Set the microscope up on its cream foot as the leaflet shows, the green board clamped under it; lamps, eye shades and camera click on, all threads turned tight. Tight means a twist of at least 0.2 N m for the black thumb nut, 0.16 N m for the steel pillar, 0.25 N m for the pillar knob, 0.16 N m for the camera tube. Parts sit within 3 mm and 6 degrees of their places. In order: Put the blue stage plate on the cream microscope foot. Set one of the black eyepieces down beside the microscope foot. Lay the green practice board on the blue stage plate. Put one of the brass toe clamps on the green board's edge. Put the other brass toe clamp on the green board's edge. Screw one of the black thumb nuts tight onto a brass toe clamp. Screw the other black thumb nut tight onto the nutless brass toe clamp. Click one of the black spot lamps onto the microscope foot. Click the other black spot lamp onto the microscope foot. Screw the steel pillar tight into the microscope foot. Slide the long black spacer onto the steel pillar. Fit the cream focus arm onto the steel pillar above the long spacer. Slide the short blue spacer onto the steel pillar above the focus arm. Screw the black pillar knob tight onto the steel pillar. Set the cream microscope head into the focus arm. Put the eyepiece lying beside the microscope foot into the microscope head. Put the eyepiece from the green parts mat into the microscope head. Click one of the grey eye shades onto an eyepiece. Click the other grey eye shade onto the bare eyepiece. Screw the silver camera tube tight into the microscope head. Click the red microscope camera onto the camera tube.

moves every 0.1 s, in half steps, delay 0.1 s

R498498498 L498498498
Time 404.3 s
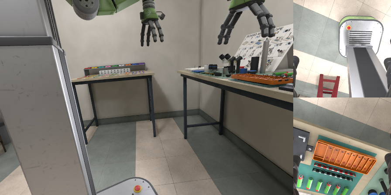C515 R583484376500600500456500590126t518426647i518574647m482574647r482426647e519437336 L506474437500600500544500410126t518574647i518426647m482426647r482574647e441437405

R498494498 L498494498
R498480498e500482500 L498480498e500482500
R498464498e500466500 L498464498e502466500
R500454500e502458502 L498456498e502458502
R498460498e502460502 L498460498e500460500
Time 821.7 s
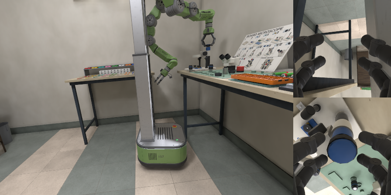C515 R646472590500600500589500454044t518470646i518530646m482530646r482470646e586411541 L521551600434574515479500402050t518533647i518467647m482467647r482533647e510450605

hold
hold
Rt500505500i500495500m500495500r500505500
Rt500511500i500489500m500489500r500511500
R498498498t500511500i500488500m500489500r500512500
Rt500501500i500498500m500498500r500502500
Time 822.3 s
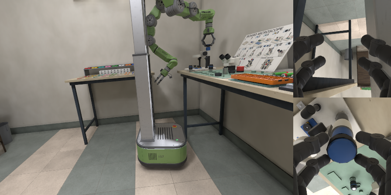C515 R646472589500600500589500454031t518477646i518524646m482524646r482476647e586411541 L521551600434574515479500402050t518533647i518467647m482467647r482533647e510450605

Rt500502498i500496498m500495498r500505498
Rt500506497i500491496m500490496r500509496
R498498498500526500500t500508497i500489496m500489496r500511496
R498498498500572500500t500507498
R498496498500604498500m500490497
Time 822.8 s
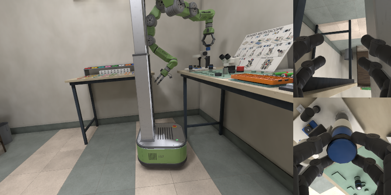C515 R646472589499600500581500441024t518479645i518520645m482521645r482480645e586411541 L521551600434574515479500402050t518533647i518467647m482467647r482533647e510450605

R498496498500616498500t500507498m500489497r500510497
R498496498502618498500i500490497
R498496498502618500500
R498498498500618500500m500488496r500510497
R498498498500616500500
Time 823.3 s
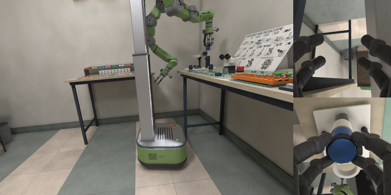C515 R646472589500600501487501401024t519480645i518519645m482521645r482480645e586416540 L521551600434574515479500402050t518533647i518467647m482467647r482533647e510450605

R498496498500616500500
R498496498500616500500
R498498498500618500500
R498496498500618498500
R498496498500618498500
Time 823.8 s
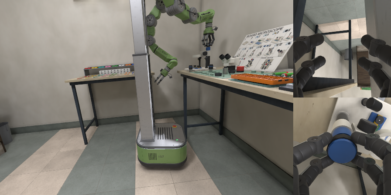C515 R646472589500600500406500466024t519480645i518520645m482520645r482480645e586419541 L521551600434574515479500402050t518533647i518467647m482467647r482533647e510450605

R498498498500616500500
R498498498500616500500
R498498498500618500500
R498498498500618500500
R498498498500616500500
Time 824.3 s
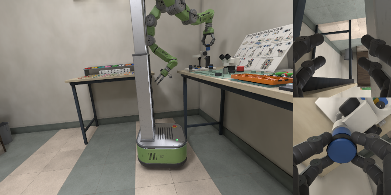C515 R646472589500600500426501567023t519480645i518519645m482520645r482480646e586422541 L521551600434574515479500402050t518533647i518467647m482467647r482533647e510450605

R498498498500618500500
R498498498502618500500
R498496498502618500500
R498496498500616500500
R498498498500616500500
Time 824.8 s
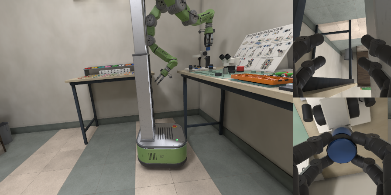C515 R646472590500600500525500597023t519480645i518519645m482520645r482480646e587424541 L521551600434574515479500402050t518533647i518467647m482467647r482533647e510450605

R498498498500618498500
R498498498500618498500
R498498498500616500500
R498498498502592500500
R498496498502546500500
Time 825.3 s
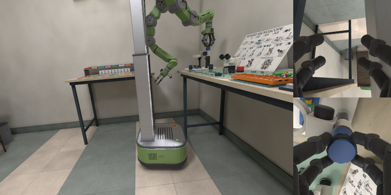C515 R646472590500600500598500519023t519480645i518519645m482520645r482480646e587424542 L521551600434574515479500402050t518533647i518467647m482467647r482533647e510450605

hold
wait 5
R496494499
hold
hold
R496496501500488500500t500505499i501493498m501492498r501508498
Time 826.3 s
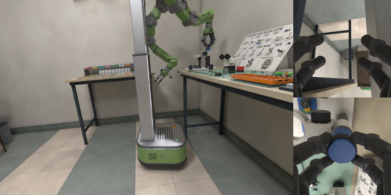C515 R646472590500600500599500514023t519480645i518519645m482520645r482480646e587425542 L521551600434574515479500402050t518533647i518467647m482467647r482533647e510450605

R496496501500472500500t500502499i500498499m500497499r500503499
R496494499500436500500t500499500i500501500m500501500r500499500
R496496499500404500500t500499500i500501500m500501500
R498496500500388500500t500498500i500501500m500501500r500498500
R498498498500384500500t500497500i500502500m500502500r500498500
